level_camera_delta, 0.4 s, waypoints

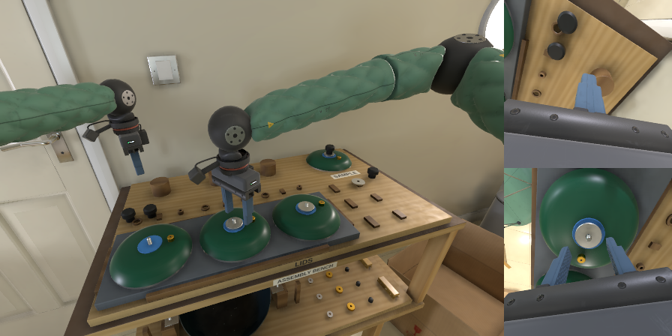R -48 353 436, 0 100 0, -72 0 69, 55. L -344 312 596, 0 100 0, -52 0 86, 0. Base. Camera 455, -2 47 88, 100 4 0

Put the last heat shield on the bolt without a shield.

R641483583500504500504 L501500500500500500500 B500500500
